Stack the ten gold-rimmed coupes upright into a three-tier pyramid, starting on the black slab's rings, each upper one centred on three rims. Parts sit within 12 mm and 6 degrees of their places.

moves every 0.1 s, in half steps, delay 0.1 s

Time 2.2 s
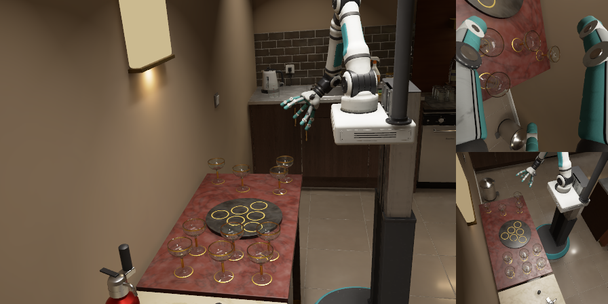C521 R570646748426566490475486596158t500410647i585472647m553573647r447573647l415472647e620515706

R489502493498500497500
R487504493496502495500
R483506491495502494500
R480508488494502492500
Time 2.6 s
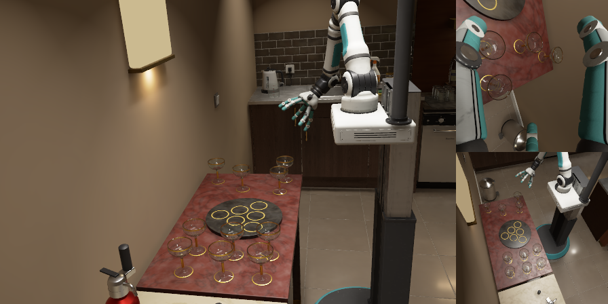C521 R567648747428568488475490596158t500410647i585472647m553573647r447573647l415472647e618515706

R477510488494502492500
R475512484493502491500
R472512481491504489500
R470512478491504489500
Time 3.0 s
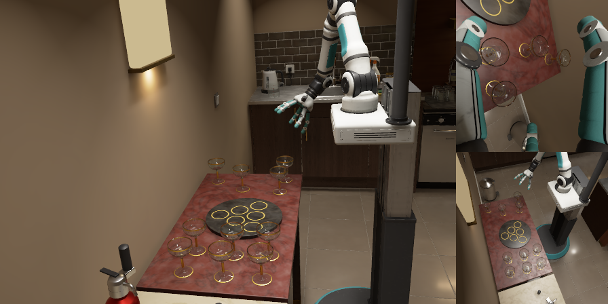C521 R561651744433573486477497597158t500410647i585472647m553573647r447573647l415472647e614515705

R467514478491504489500
R466514476493506488500
R463514473492506486500
R462516469492506486500
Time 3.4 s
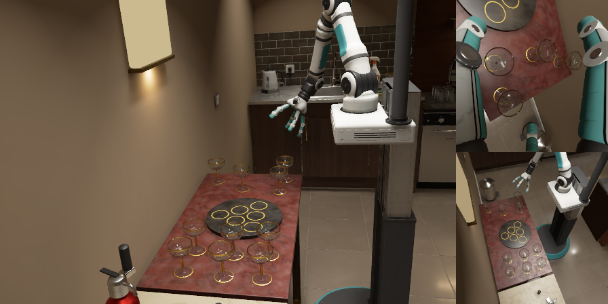C521 R554654738439578483480506598158t500410647i585472647m553573647r447573647l415472647e608515704

R461516467493508485500
R461516464495508484500
R462514462495508484500
R460514460496510485500
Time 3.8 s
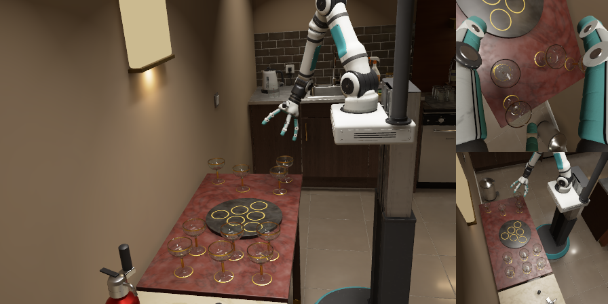C521 R545658731449584483488513598158t500410647i585472647m553573647r447573647l415472647e602515701

R460514460496510485500
R462514456499512486500
R461514454499512486500
R461512452500512487500
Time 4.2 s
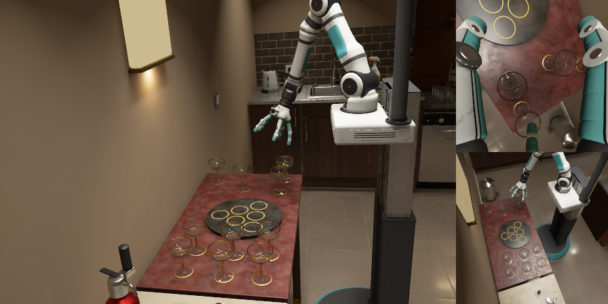C521 R536662721457589486498515599158t500410647i585472647m553573647r447573647l415472647e595515696

R463510450501514489500
R463508448503514490500
R465508446504514492500
R466506445504514492500
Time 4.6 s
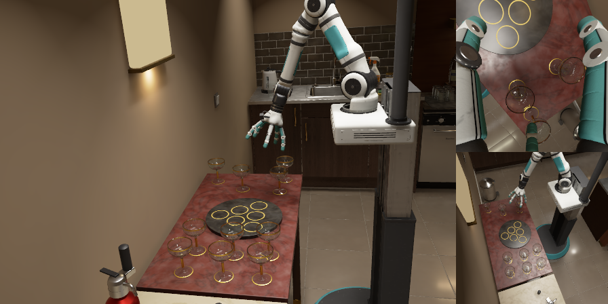C521 R528665710464593492510512599158t500410647i585472647m553573647r447573647l415472647e588515689

R468504444505514493500
R469502443505514496500
R472502443506514498500
R474500442506514501500
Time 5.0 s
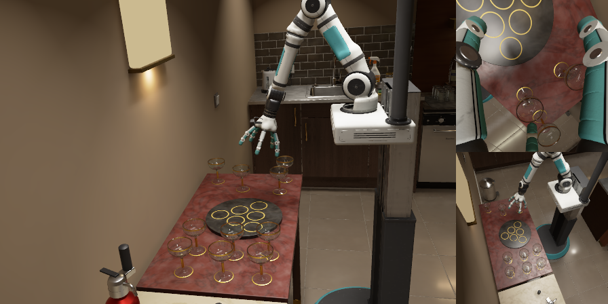C521 R521666698467594500521508597158t500410647i585472647m553573647r447573647l415472647e584516680

R475498440507514502500
R478496441505516503500
R480494439504514505500
R481492438505512506500
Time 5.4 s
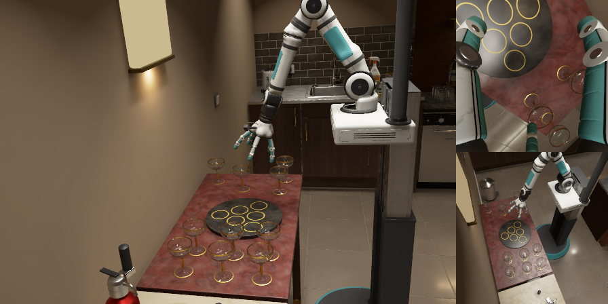C521 R515666684466594508532504595158t500410647i585472647m553573647r447573647l415472647e581516671

R483492440505512509500
R487490442503512510500
R489490442502512512500
R491488443502512512500
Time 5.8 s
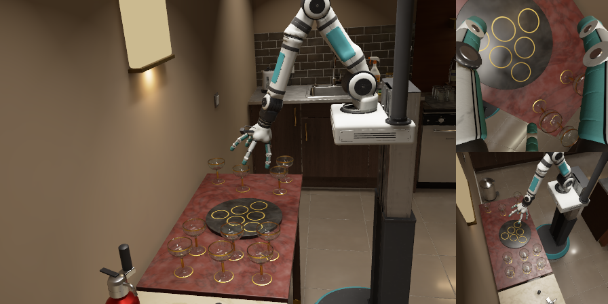C521 R512664671460591515541503591158t500410647i585472647m553573647r447573647l415472647e581515663

R492488445500510510500
R493488447500508510500
R497488448499508511500
R500490452499508511500
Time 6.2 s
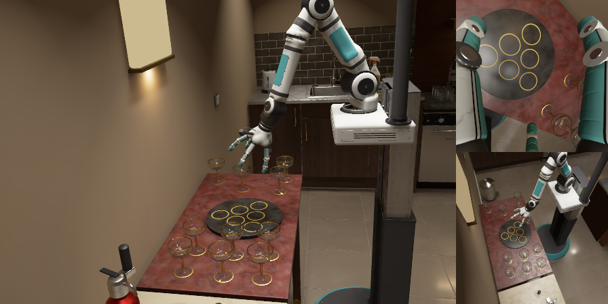C521 R510662659455587518547506588158t500410647i585472647m553573647r447573647l415472647e581515656

R499488454499506511500
R499488457497506512500
R502490460497506512500
R504490463497504510500
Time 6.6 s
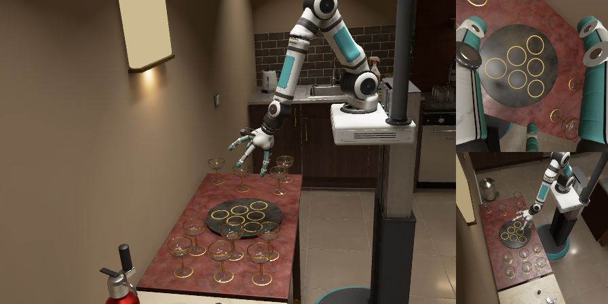C521 R509660649448583520551512585158t500410647i585472647m553573647r447573647l415472647e583515650

R504490466496504508500
R503490472496504508500
R504492476498504507500
R505492481499502506500
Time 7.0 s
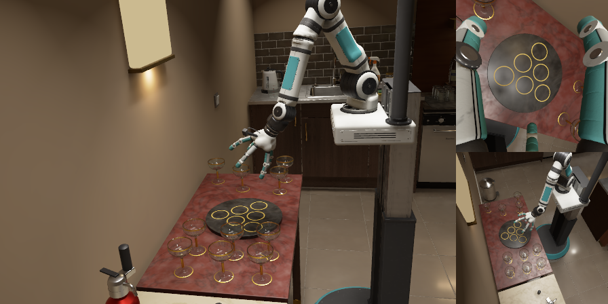C521 R509658642444580520553516583158t500410647i585472647m553573647r447573647l415472647e584515647

R505494483498502504500
R504496489498502504500
R502496493
hold
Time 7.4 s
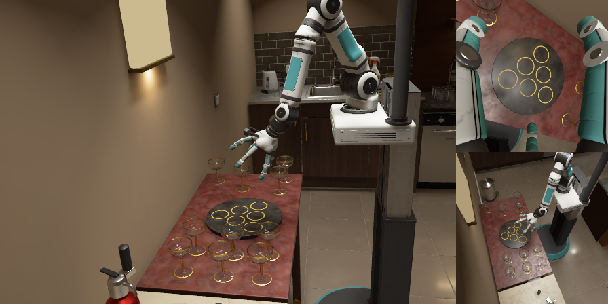C521 R510657639442579520554518582158t500410647i585472647m553573647r447573647l415472647e585515645

hold
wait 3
R505498503
R505496503498500501500
hold
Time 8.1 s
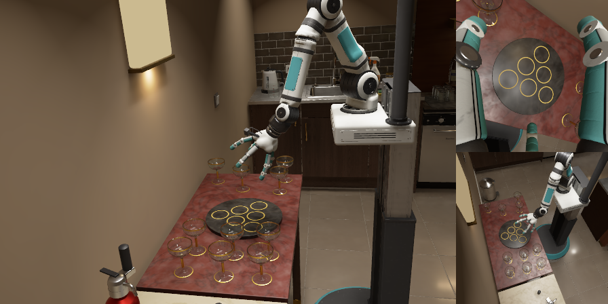C521 R510657639442579520553519582158t500410647i585472647m553573647r447573647l415472647e585515645

hold
R485512497500494500500t500501500i499500500m499499500r501499500l501500500
R466526489501488502500t500504500i496501500m497496500r503496500l504501500
R452534485501480502500t500508500i493502500m496494500r504494500l507502500
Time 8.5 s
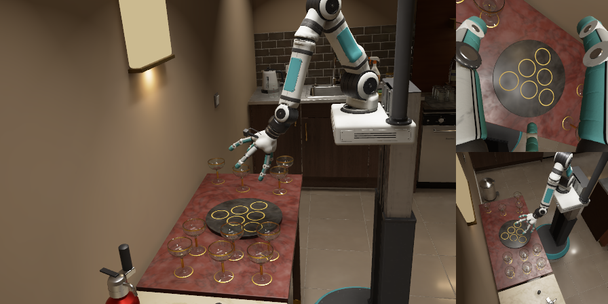C521 R506660637441579517550519585158t500412647i584473647m551571647r449571647l416473647e581518644

R446534484501472504500t500510500i491503500m495493500r505493500l509503500
R446534487499466506500t500510500i490503500m494492500r506492500l510503500
R450534486500464503500t500508500i490503500m494492500r506492500l510503500
R453532486500464503500t500506500i490503500m494491500r506491500l510503500
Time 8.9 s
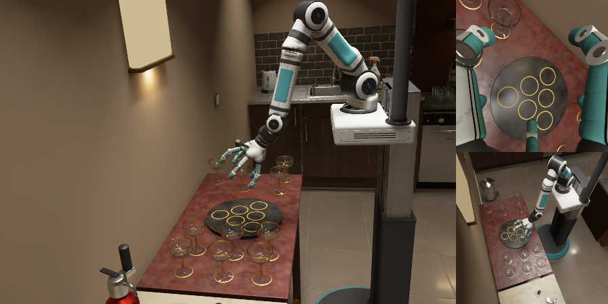C521 R494668633437577503528519594135t500425647i571476647m544561647r456561647l429476647e570525644

R453530486498464504500t500505500i490504500m494491500r506491500l510504500
R453530486498464504500t500505500i496502500m498497500r502497500l504502500
R453530486498466504500t500506500i496501500m498497500r502497500l504501500
R453528486498466504500t500501500i496501500m497496500r503496500l504501500
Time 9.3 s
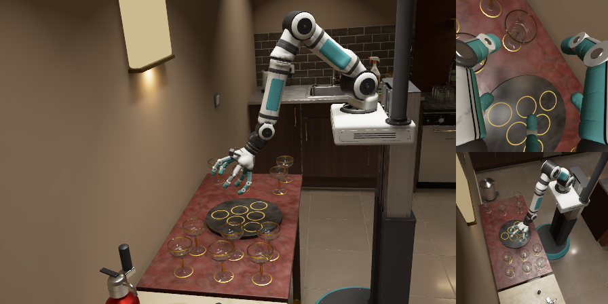C521 R483676629436576486502520598119t500432647i563479647m540554647r460554647l437479647e560533648

R453528486500464503500t500511500i478507498m486481498r514481498l522507498
R454530488500464503500t500499500i499501500m499500500r501500500l501500500
R454532488498464504500t500501500m503504500r497504500
R453532486497464502500t500501499i507498500m504506500r495506500l493498500
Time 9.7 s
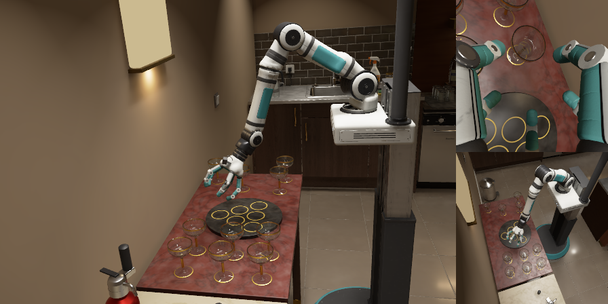C521 R472683625441574469475520595108t500434647i557482647m535549647r465549647l443481647e551543652

R452532485497464502500t500502500i504498500m502503500r498503500l496499500
R453536483498464504500
R456538484498468504500t500499500i502499500
R466534486498476501500
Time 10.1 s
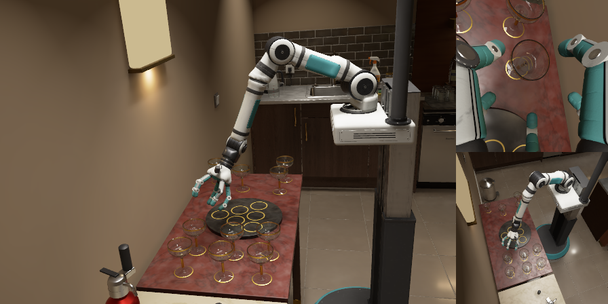C521 R462690621448573455454521586110t500436647i560480647m537551647r463551647l440480647e545553655

R478530489498486501500
R492516493498494501500
hold
hold
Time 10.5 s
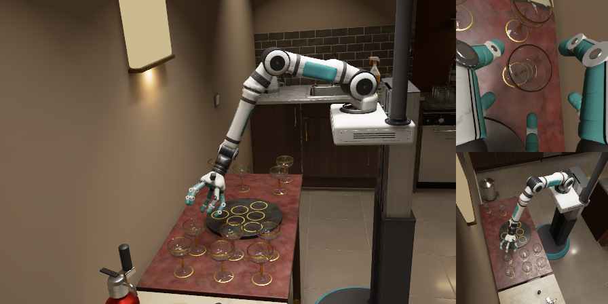C521 R458696619453572449446522581111t500436647i561480647m537551647r463551647l440480647e540563656

hold
R492518493
R480542485
R477562480
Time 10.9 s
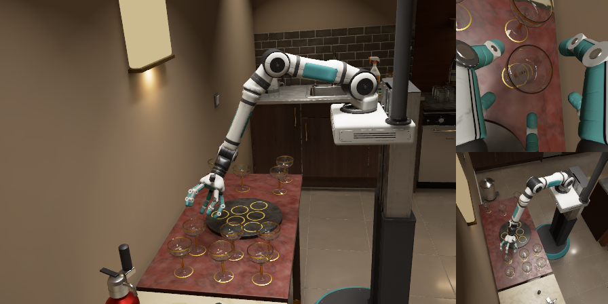C521 R455700617453572449446522581111t500436647i561480647m537551647r463551647l440480647e539568655

R481570482
R488562489500500503500
R495542494
R499520498
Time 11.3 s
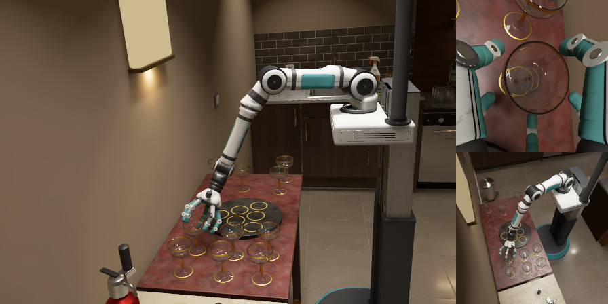C521 R452714614452572449446521581111t500436647i561480647m537551647r463551647l440480647e536582653

hold
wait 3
Rt500502500i499501500m500499500r500499500l501500500
Rt500506500i496502500m498497500r502496500l504501500
Rt500509500i492503500m496494500r504494500l507503500
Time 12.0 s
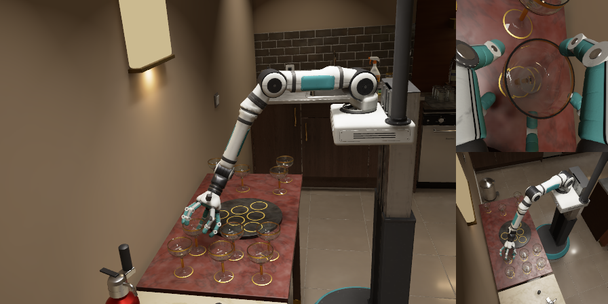C521 R452715614452572449446521581108t500438647i560481647m537550647r463550647l441480647e536583653

Rt500510500i490503500m494492500r506492500l510503500
Rt500510500i489503500m493491500r507491500l511504500
Rt500501499i498500499m499498499r501498499l502501499
R504498502t500504499i495502499m496494499r503496499l505502499
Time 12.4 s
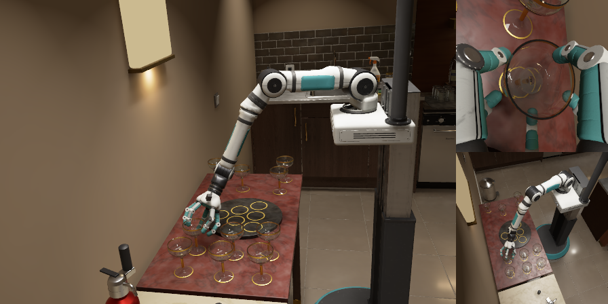C521 R452715614452572449446521581091t500446647i549484647m532544647r470542647l451484647e536583653

Rt500510498i489504497m492488497r507491497l511503497
R504494502t500513498i485505497m490485497r509487497l515505497
R509478511500504500500r507491498
R514460524500510500500t500518497i488504498m488479496r507490498l511504498
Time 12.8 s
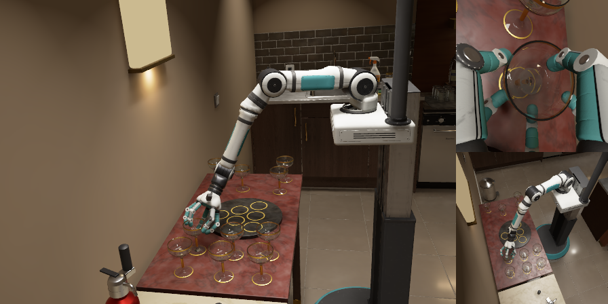C521 R452713614452572450447521582080t500448646i537488644m529544646r477531644l463488644e536581653

R526456548500522500500m490478495r505493498
R538462570500530500500t500516497i497501500m493480496r502498499l503501500
R542470582500534500500t500512498i505498501m496483497r498503501l496498501
R543476583500536500500t500510499i509497502m498485498r496505502l493497502
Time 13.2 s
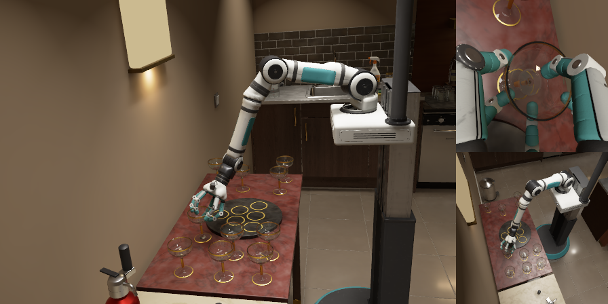C521 R459705628442572461465521591077t500449647i531490643m529545647r479529644l467490644e539568657

R543482583500536500500t500508499i509497502m499487499r495506502l492497502
R543486583500536500500t500507499i508498502m499490499r496505501l493498501
R543486583500538500500i505498501r497504501l495499501
R543488583500538500500t500510499i499500500m494487498r501499500l501500500
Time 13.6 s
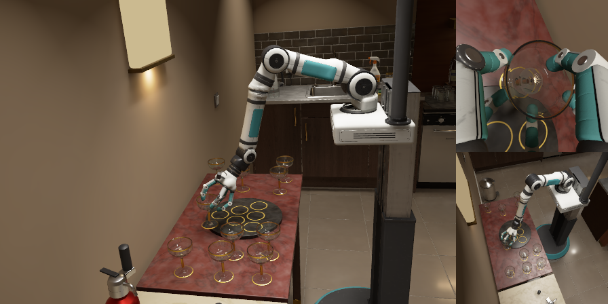C521 R468702647434572478491521597084t500448647i541487646m532544647r474535646l459487646e541560662

R542490582500536500500t500513497i493502498m491482496r505494498l507502498
R541492583500536500500t500517496i487504496m488478494r508489496l513504496
R538494580500536500500t500515497i492503498m490479496r505493498l508503498
R533498573500532500500t500512498i500500501m493482497r500499500l500500501
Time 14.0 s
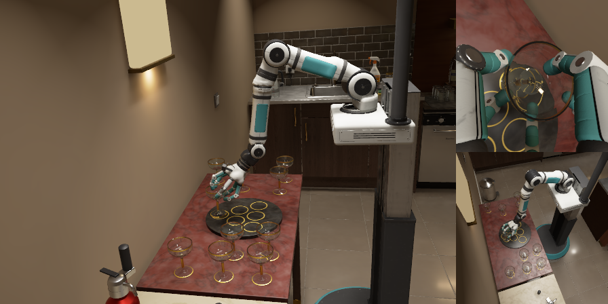C521 R476701666431572497518522596077t500449647i531490643m530545647r480528643l468490643e543556667

R522506557500524500500t500509499i507498502m496485498r497505502l493498502
R512512537500516500500t500508499i508497502m497487498r496507502l492497502
R504508517501508502500t500507499i508498502m498489499r496506502l492498502
R502500506501504502500t500506499i506498501m497491499r496505501l494498501
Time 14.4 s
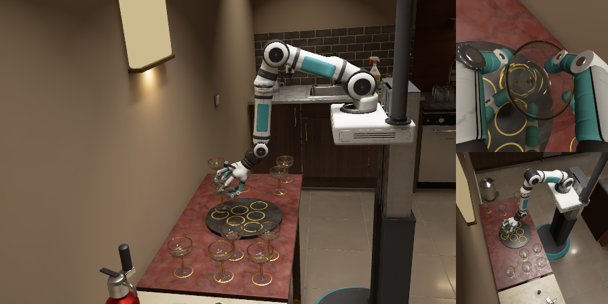C521 R479703675431572506530522593082t500448647i539487645m531544647r476534646l461487645e542558670

Rt500507499i503499500m496490498r498502500l497499500
Rt500510498i497501499m493485497r502497499l503501499
R501498502t500513498i491503498m491481496r505492498l509503498
R493506501t500517497i488504497m488478495r508489497l513504497
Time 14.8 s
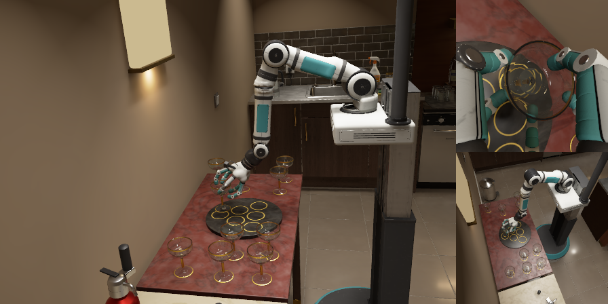C521 R479703675431572507531521593081t500449647i538488645m531544647r477532645l461488645e542558669

R486516501t500515497i492502498m490480496r505494498l508502498
R486522501t500511498i501500500m493483497r500501500l499500500
R488522502t500509498i507498502m496485498r496505501l493498502
R496518501t500508499i509497503m497487499r495507502l492497502
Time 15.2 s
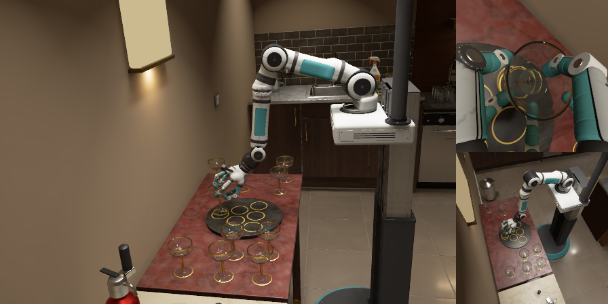C521 R475708675431572507531521593078t500449647i534489644m530545647r479529644l465489644e540563669

R500512500t500507499i508497502m498489499l492497502
R501504502t500506499i506498501m497491499r497505501l494498501
Ri503499500m496490498r498502500l497499500
Rt500509498i497501499m493486497r501498499l503501499
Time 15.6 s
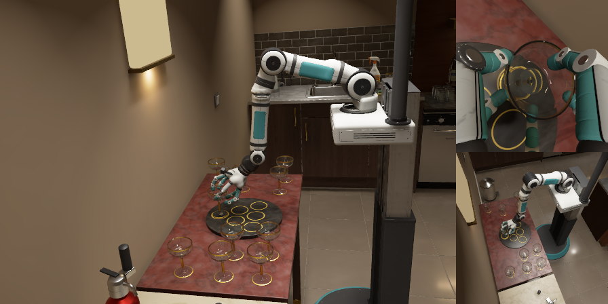C521 R475710674431572507531521593084t500449647i542486646m532545647r474536646l458486646e539565669

Rt500513498i491503498m490481496r505493498l509503498
R503500500t500511498m492484497r505493498
Rt500504499i501500500m498495499r500500501l499500500
R504498502t500499500i507498501m501501500r496505501l493498501
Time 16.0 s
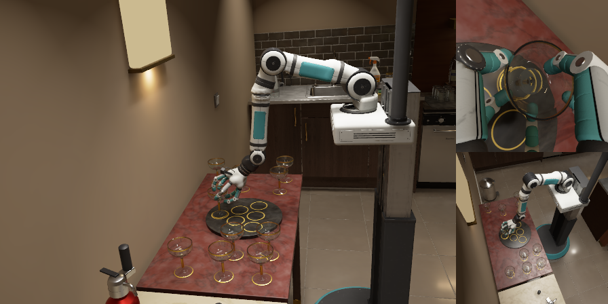C521 R475710674431572507531521593080t500448647i535489644m531544647r478530644l465488644e539565669

Ri508497501r495506501
Rt500499500m501501500r497505500l495498501
Rt500499500i504499500r498503500l496499500
Rt500497500i504499500m502502500r498504500l496498500
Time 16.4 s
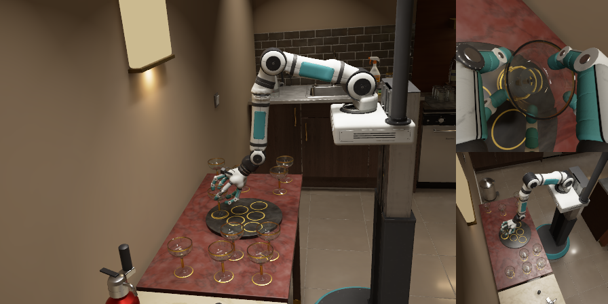C521 R475710674431572507531521593088t500446647i543486645m532546647r473536645l457486645e539565669

Rt500493500i509497501m504505500r494508501l491497501
Rt500491500i513496501m506507500r492511501l487496501
Rt500491500i514495501m506508500r491512501l486496501
Rt500496500m504505500
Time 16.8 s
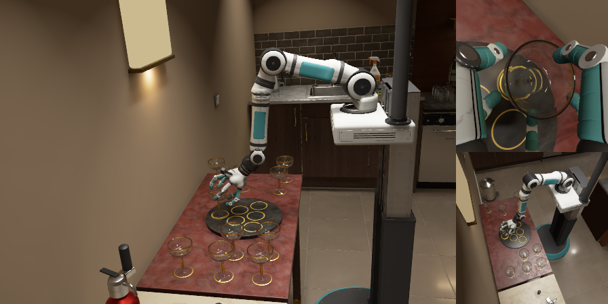C521 R475710674431572507531521593108t500437647i556482646m538553647r466547646l445482647e539565669

Rm502501500
R504494502m500499500
R513478500i501500500m499498500
R523456494500498500500m498498500
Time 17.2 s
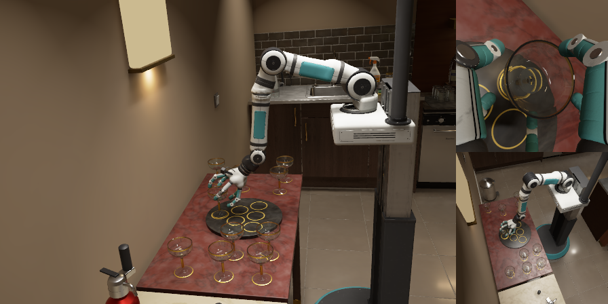C521 R476708674431572507531521593113t500436647i560480646m539554647r463551647l440481647e540563669

R535438477500492500500
R540430458500488500500
R530438435500482503500
R513452418500478503500m500499500
